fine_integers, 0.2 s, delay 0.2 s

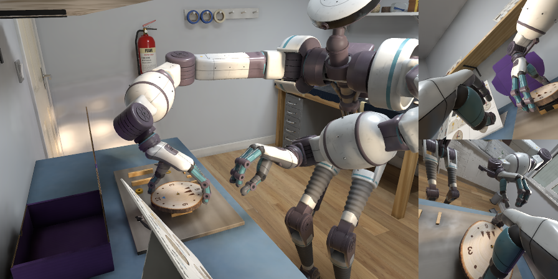R 787 -132 59, 5 2 -100, -56 83 -1, 119, tips 22 -27 144, 31 140 147, 7 141 149. L 702 37 126, 81 -10 -58, -57 8 -82, 31, tips 21 -32 153, 30 -83 155, 6 -84 154. Base. Camera 1281 524 551, -64 -67 -37, -72 70 -2
78705,-13172,5922,-8985,29527,106,11900,2209,-2749,14431,3062,14010,14714,664,14100,14864,70195,3692,12598,-15459,17687,-9044,3069,2110,-3229,15347,2977,-8303,15459,591,-8374,15409,0,0,0

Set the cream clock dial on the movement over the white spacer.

78701,-13181,5053,-8983,29521,105,11900,2022,453,15232,2964,11540,15394,692,12287,15170,70192,3710,12606,-15457,17686,-9045,3095,2092,-3233,15349,2975,-8339,15412,593,-8380,15467,2,0,-3
